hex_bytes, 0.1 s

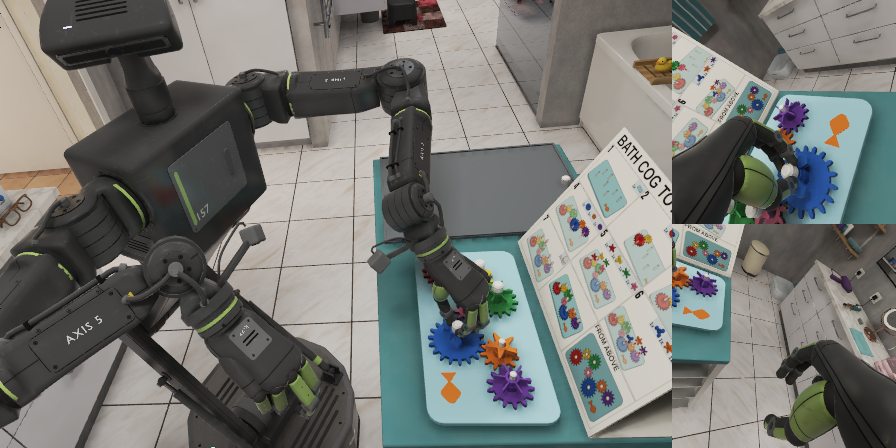R -134 556 334, -1 100 0, 82 1 -58, 45, tips 15 17 124, 24 76 125, 7 77 125, -10 40 66, -22 39 59. L 122 671 506, 1 100 -1, -74 1 67, 9, tips 15 -34 124, 26 -57 124, 7 -59 125, -10 -43 56, -22 -41 51. Base. Camera 738, -8 64 76, 99 12 0

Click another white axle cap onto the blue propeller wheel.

8008008008008008008738008008008008008008008008008008008008008008007FF801815800800800FFF800800800800800800800800800800800800800800800800800800
